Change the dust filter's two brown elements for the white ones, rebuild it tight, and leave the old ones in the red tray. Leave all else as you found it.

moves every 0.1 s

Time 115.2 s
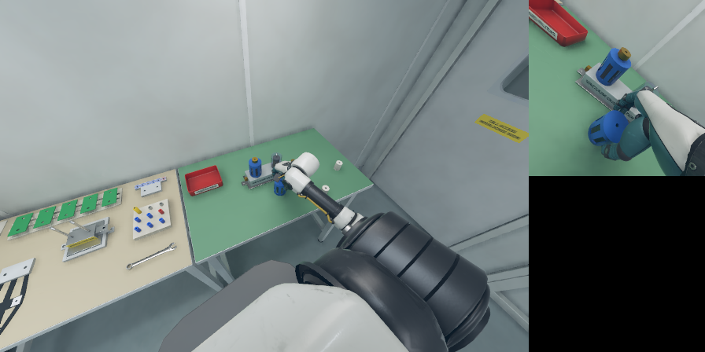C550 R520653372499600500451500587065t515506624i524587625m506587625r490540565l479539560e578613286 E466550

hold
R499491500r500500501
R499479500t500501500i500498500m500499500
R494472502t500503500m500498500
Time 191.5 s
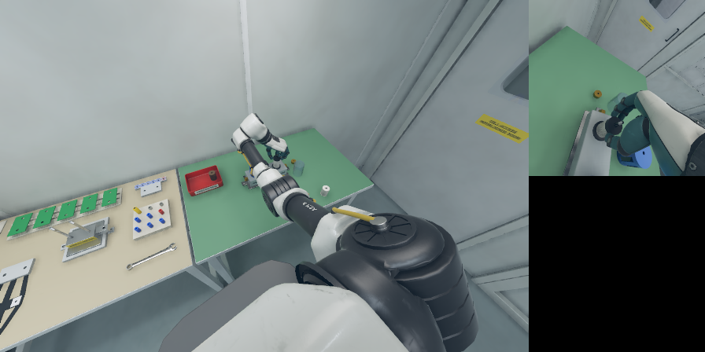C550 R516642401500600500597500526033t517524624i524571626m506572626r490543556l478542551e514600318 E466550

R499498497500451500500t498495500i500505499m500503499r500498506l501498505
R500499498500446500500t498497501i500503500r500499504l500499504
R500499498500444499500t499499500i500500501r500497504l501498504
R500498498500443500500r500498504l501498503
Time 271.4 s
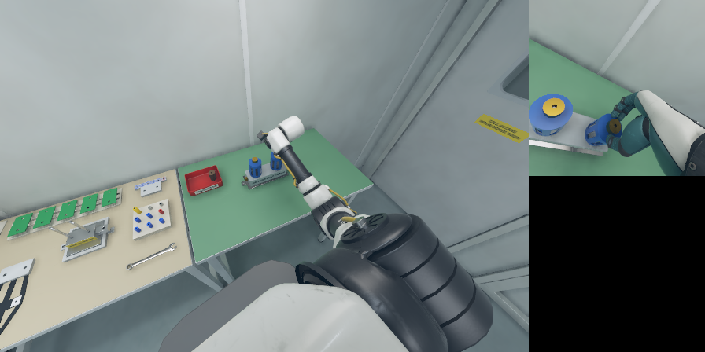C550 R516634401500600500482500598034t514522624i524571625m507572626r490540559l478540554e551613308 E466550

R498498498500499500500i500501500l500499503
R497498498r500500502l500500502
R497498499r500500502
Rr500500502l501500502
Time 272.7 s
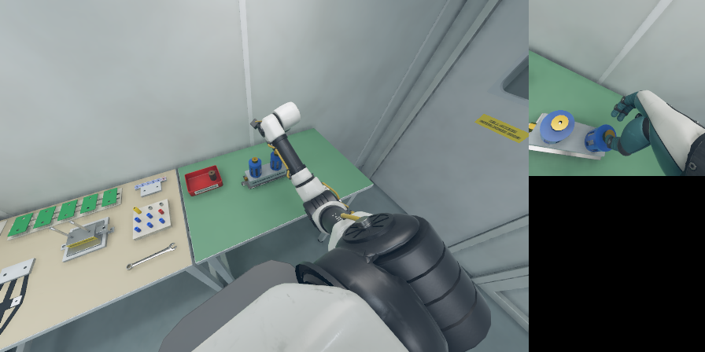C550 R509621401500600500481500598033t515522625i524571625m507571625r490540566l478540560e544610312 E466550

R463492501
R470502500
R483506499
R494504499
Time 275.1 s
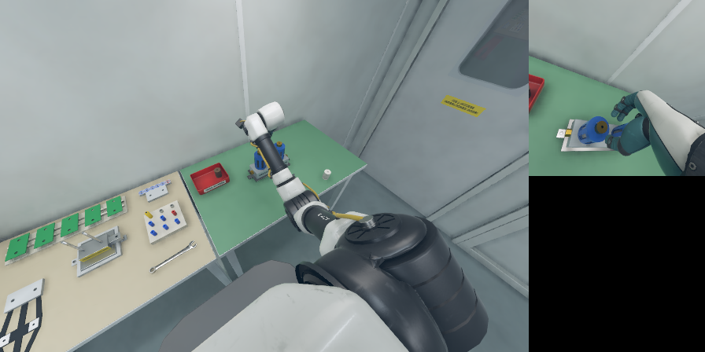C550 R499622402500600500481500598033t515522625i524571625m507571625r490540566l478540560e531610312 E466550

hold
hold
hold
R498495498501508500500t500498500i500502501m500502500
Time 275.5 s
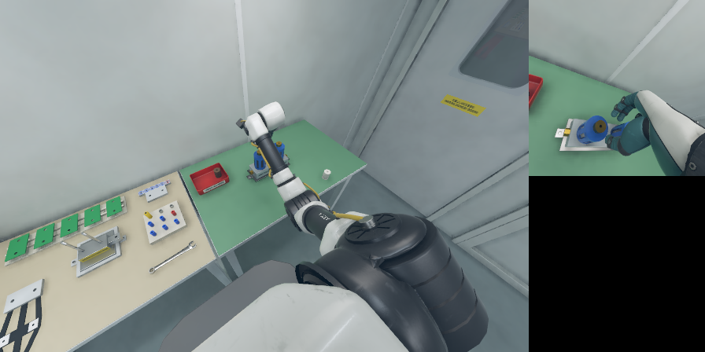C550 R499622402500600500482500598034t515522625i524571625m507571625r490540566l478540560e530610312 E466550

R497492498501517500500
R495491499500525500500
R493493500500530500500
R493501499500534500500
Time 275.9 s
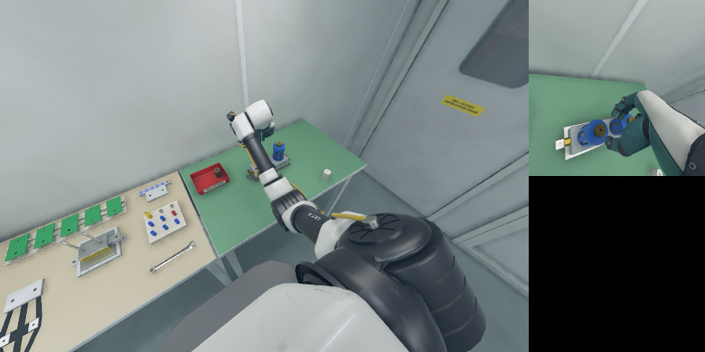C550 R497620402499600500519500598037t515521625i524573626m507573625r490540566l478540560e521609312 E466550

R495508499500537499500
R497511499500538499500
R498512499500538499500
R499512499501537500500
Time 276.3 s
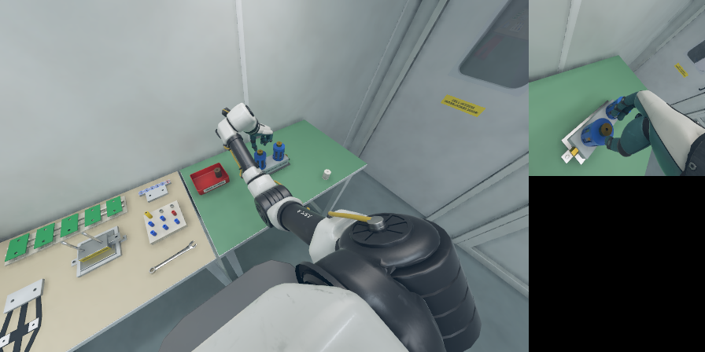C550 R496626402500600500567500574037t515521625i524573626m507573625r490540566l478540560e509604313 E466550

R499511499501535500500
R500510498500531500500
R500508498500526500500
R500506498500524500500
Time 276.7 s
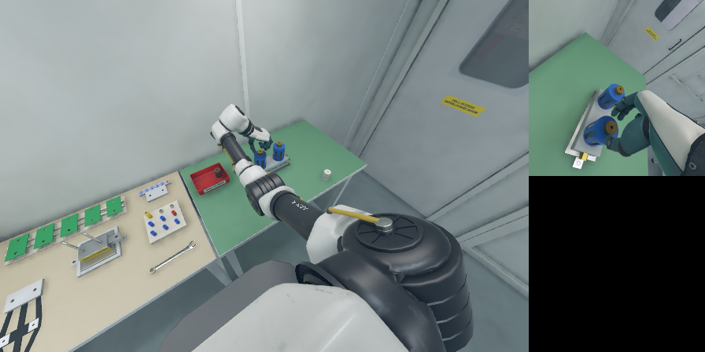C550 R496630402500600500592500539037t515521625i524573626m507573625r490540566l478540560e503596317 E466550

R500506498500521500500t500507500i500493500m500495500
R500507499500514500500
R500507498500507500500t500507500i500493500m500495500
R499504498t500505500i500495500m500495500
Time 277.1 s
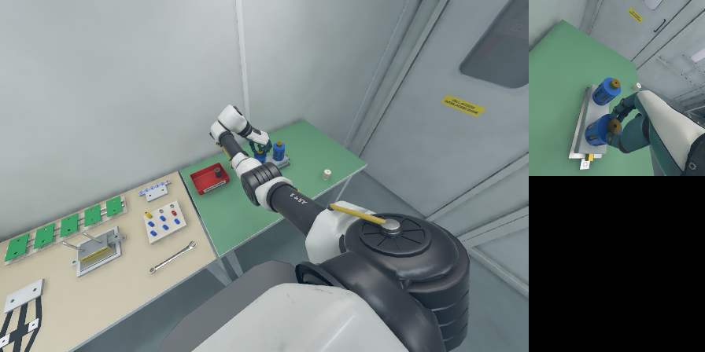C550 R496634402500600500597500522024t515528625i524566626m507568625r490540566l478540560e501589321 E466550

Rt500501499i499497499m500499499
R500498498500500500500t501512497i499492498m500494498r500500499l501500499
Rt502525491i498487495m499489495r500500497l501500497
Rt503531487i497483494m499485494
Rt502524491i498487496m499489496r500500497l500500497
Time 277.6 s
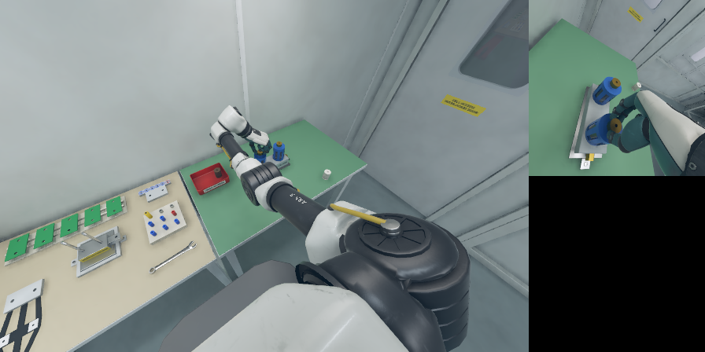C550 R496634402500600500597500522018t515531624i524563625m506566625r490540564l479540557e500589320 E466550

Rm500489496r500500497l500500498
R501497498r500500497l500500498
Rt502521493i497488496r500500497l501501498
R501497499t501518494i497490497m500491497r500500497l501501498
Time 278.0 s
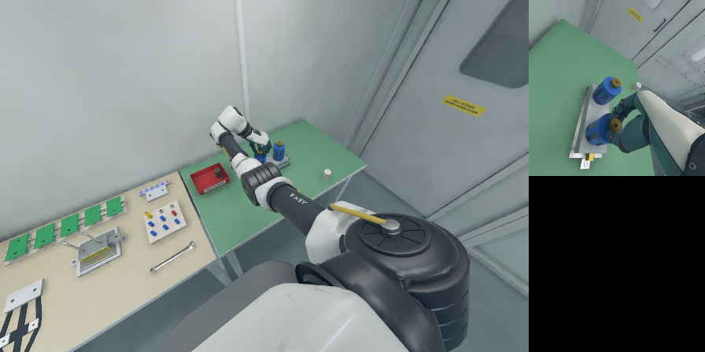C550 R496634402500600500597500522018t515531624i525563625m506566625r490540560l479540555e501589320 E466550

Rl500501498
Rt501518494r500501498l500500498
R501497498t502516495i499491497m499492497l500500498
R501497498500492500500t502515495i499492497m499493497r499501498l500501498
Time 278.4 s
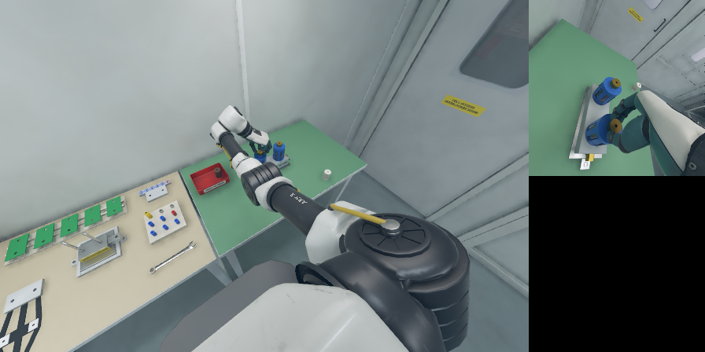C550 R497634402500600500597500523019t515530624i524563625m506565625r490541557l479541552e501589320 E466550

R501497497500477500500m500493498r499501499
R501497497501466500500t501516495m500494498
R501497497501459500500t500523492i498489497m500491497r500502499
R501497497500449500500t499525491i498488496m500490496
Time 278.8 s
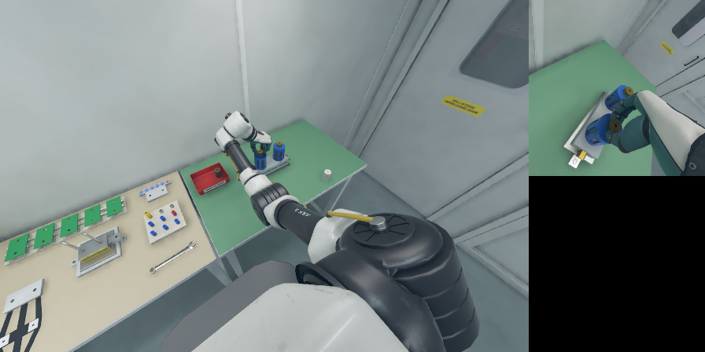C550 R497634402500600500574500568018t517530624i524563625m506565625r490542556l478542551e507602313 E466550

R501497497500442500500t499524491
R501497497501438500500t498522492m500491496
R501497498501438500500t498521493
R501497498500440500500t497519493i498489496
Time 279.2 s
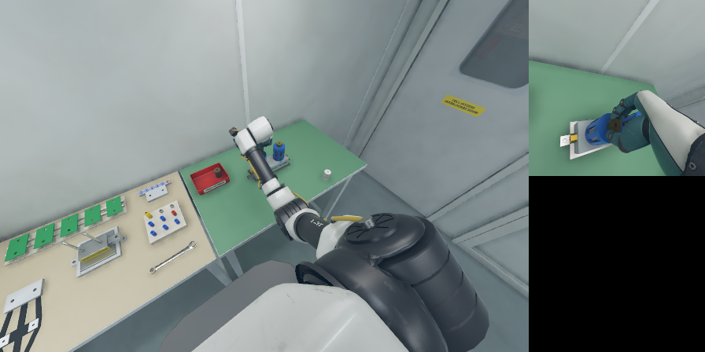C550 R497634401500600500495500600018t517531624i524563625m506565625r490543556l478542551e524613307 E466550

R501497498500441500500t497518494i498489497m500492497
R501497498500442500500t497517494
R501497498500444501500t498518494
R501497499500446501500
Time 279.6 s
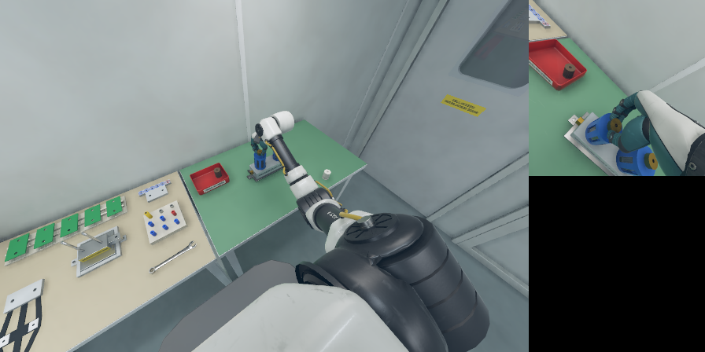C550 R497634401501600500424501565019t515531624i524563626m507566625r490543556l478542551e540609314 E466550

R501497499500448501500t499516495i498490497
R501497499499453501500
R501497499499458501500t499515495i498491497m499492497
R501497499499462500500
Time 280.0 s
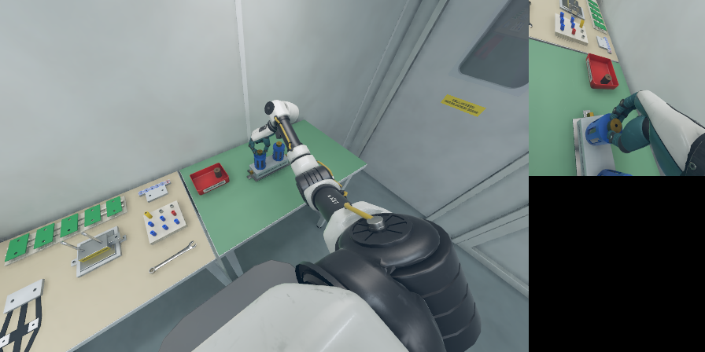C550 R497634401500600500400500505019t515531624i524563626m506566625r490543556l478542551e538597325 E466550

R501497499500468500500t500509497i499494498m500495498
R500497498500482500500t500502500i500498500m501499500
R500497498500499500500t500498500i500501500m501502500
R501497498500518500500t499497500i500504500m500504500
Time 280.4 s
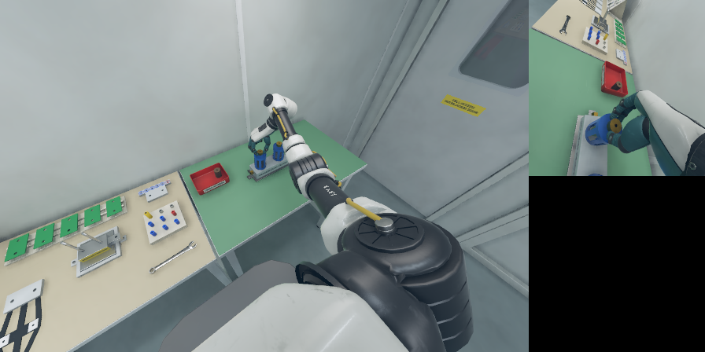C550 R497634401500600501401500488023t515529624i524565626m507568625r490543556l478542551e533590330 E466550

R501498498500531500500t499495500i500507500m500506500r500499501l500500501
R500498497500537501500t500495500i499507499m500505500r500498504l500499504
R498498498500542501500m500502500l501497504
R498499498500547500500i500501500m500498500r500499506l500499504
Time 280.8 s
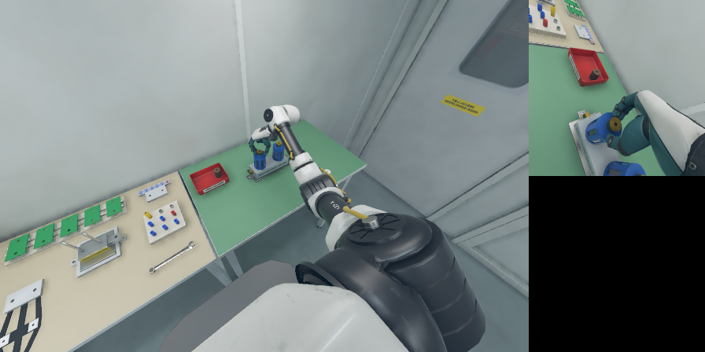C550 R497634401500600500410500543034t515524624i523572625m507573625r490541560l479540554e541602321 E466550

R497499498500551500500i500499500
R498498498500554500500i500498500r500499504l500500502
R498498499500557500500r500499503
R499499499500558500500r500500502l500500502
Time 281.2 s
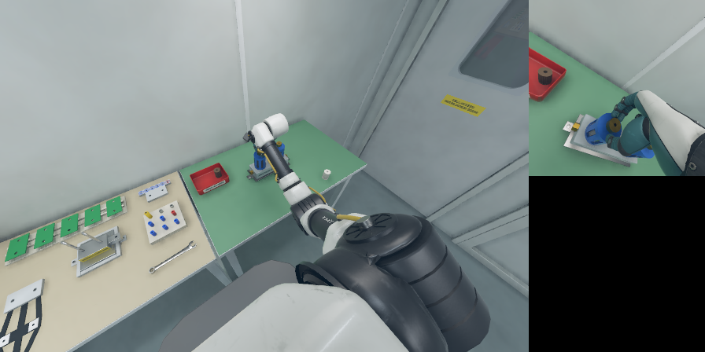C550 R497634402499600500466500594032t515524624i524571625m507570625r490540565l478540557e535612310 E466550

R499499499500558500500r500500502l500500502
R499499499500560499500
R499499499500561499500
R498499499499562499500l501500501
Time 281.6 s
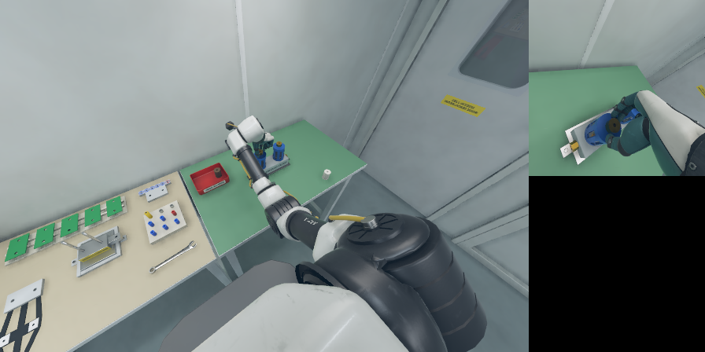C550 R497634402498600501548500587032t515524624i524570625m507570625r490540566l478540559e517611308 E466550

R499498499499559499500t500504500i500496500m500495500l501499501
R499497499499552498500
R500498498499545498500t500504500i500496500m500495500
R500497498500536499500t500499500i500496500m500496500
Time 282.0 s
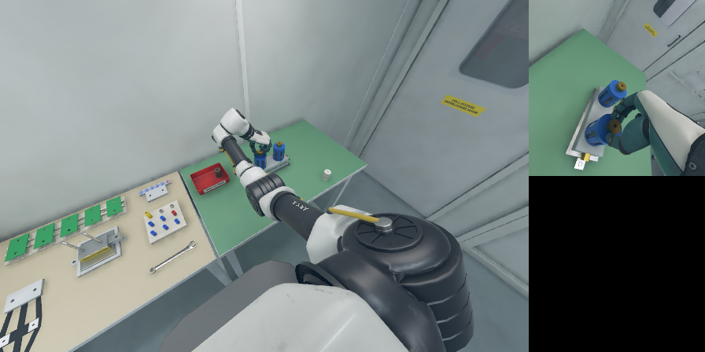C550 R497634402500600500594500534024t515526624i524566625m507565625r490540566l479539559e504596317 E466550

R500497498500521500500t501507499m500497499r500500499
R500498498500501500500t503525492i499490497m499489495r500500498l500501498
R500498497500481500500t505542480i497481492m498480489r500500497l501500497
R500498497500467500500t506545475i497479491m498478488r500500497l501500497
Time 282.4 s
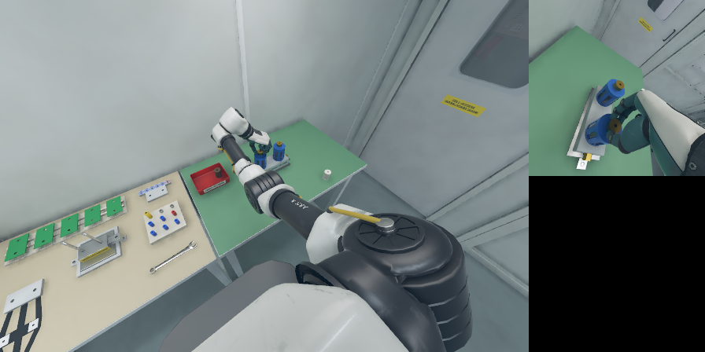C550 R497634402499600500592500540017t517531623i523563625m504563624r490540564l479539557e503595318 E466550

R501498497500459500500t504542478m500478489r500500497l501500497
R501497498500450499500t502540480m503481491r500500497
R501497499500443499500t501536483m505488495r500500497l500500498
R501498499500438500500t499530486i497484494m505490496r500500497l500500498
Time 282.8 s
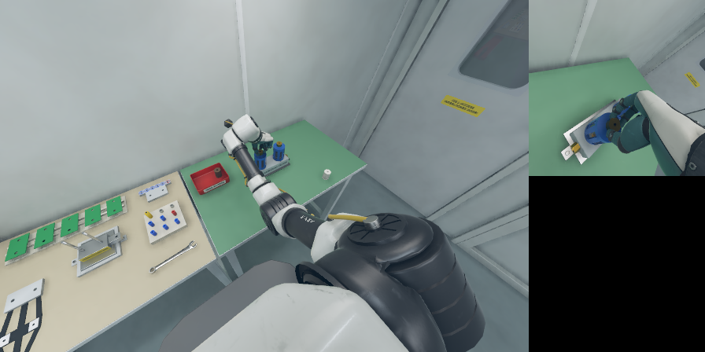C550 R497634402500600499542500591015t517532624i526564625m502559624r490540560l479539554e513609309 E466550

R500498499501438500500t498523491i497488496m504493497l500500498
R499498499501439500500t496516494i496491497m503495498r500501497l500501498
R499498499500440501500t495509497i497494498m503498499l500501498
R499498499500442501500t495505499i497495499m502498500
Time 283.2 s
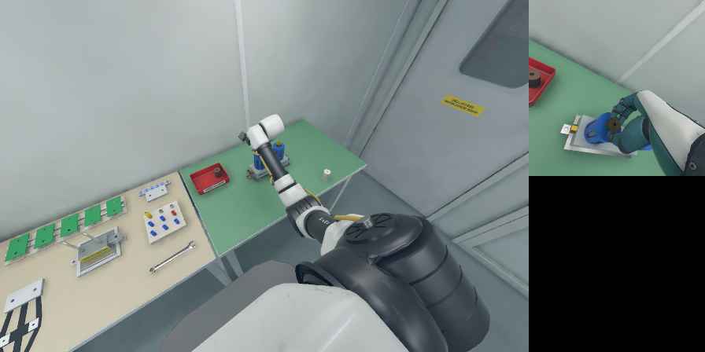C550 R497634402501600500459500591018t515531624i525565625m505563625r491540557l479540552e532613309 E466550

R499498498500443501500t497507498m502497499r499501499l500501499
R499498497500444501500t499514496i497489497m501493498r499502499
R500498497500446501500t501519493i497487496m501490496l500501500
R500498497500450501500t502521492i497486495m500489495
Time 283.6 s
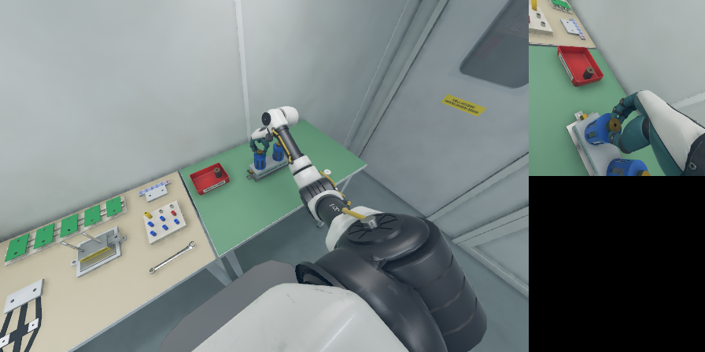C550 R497634402501600501407500537018t513531624i525564625m506564625r490542556l478541551e541604319 E466550

R500498497499456501500r500501499
R500498497499461500500t503521493
R500498497500466500500t502517495i497490497m500491497
R500498497500479500500t501506498i499497499m501497499r500500501
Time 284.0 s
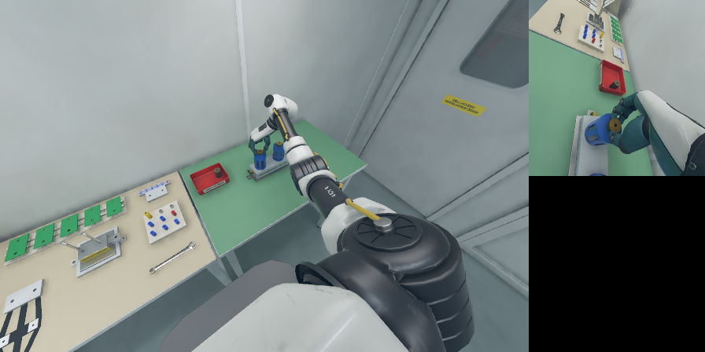C550 R497634401500600500401500485018t512531624i524564625m505563625r490543556l478542551e534591329 E466550

R500498497500495500500t500499500i500501500m500501500r500499500
R501498497500514500500t500497500i500503500m500504500
R501498497500529500500t500496500i500505500m500506500
R500498497500536500500m500504500
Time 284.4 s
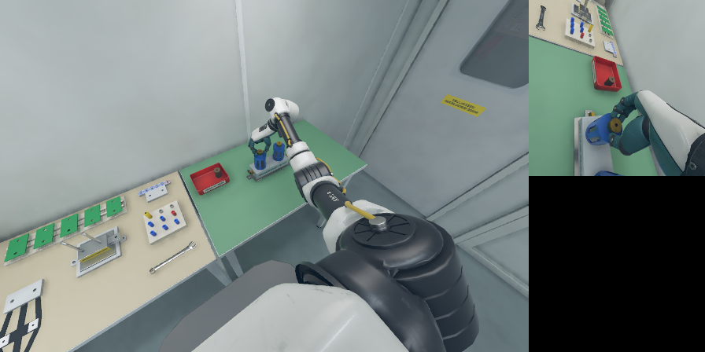C550 R497634401500600500400500510026t512527624i525568625m505568625r490542556l478542551e537595326 E466550

R499498498500541500500
R498498499500547500500t501499500r500500501
R498498499501551500500t501499500l500499501
R498498498501554500500r500500501
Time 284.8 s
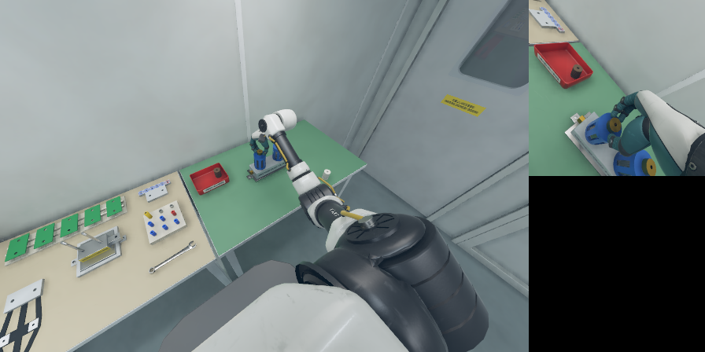C550 R497634401500600500429500570029t513525623i525569625m505569625r490542557l478541552e541607316 E466550

R498498498500555500500t501499500m501501500r500500503l500499504
R499498499500557500500t502498501r500499503
R499498499500559499500i499501501
R499499499500560499500r500499506l501498503
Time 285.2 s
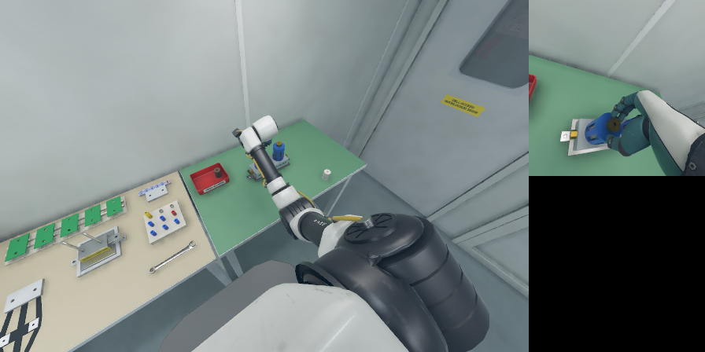C550 R497634402499600499504501600032t514523624i524570626m506570625r490541560l478540555e527613308 E466550

R498498499500560499500
R499498499500561499500l501499503
R499498499500560498500t500505500i500493500m500496501r500500502l500501502
R499498499500553498500l500501502
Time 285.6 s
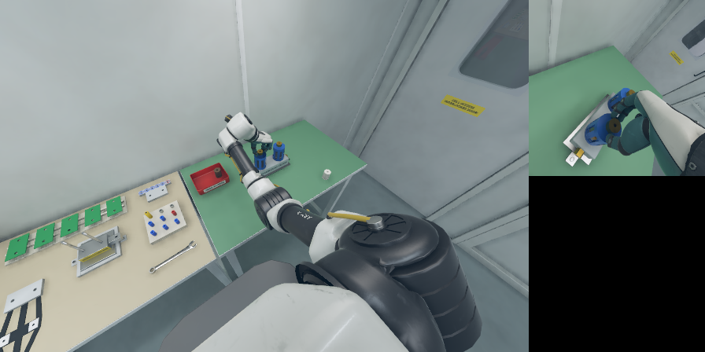C550 R497634402499600500578500563027t515526624i524567626m506568625r490540566l479539559e509605311 E466550

R499497499500546499500t500505500i500494499m500495500
R500497498500539499500t500501499m500499499
R501497498499523499500t502517495i499491497m500493497r500500498l500500499
R500497498499505500500t504532487i497484494m500486493r500500497l501500497
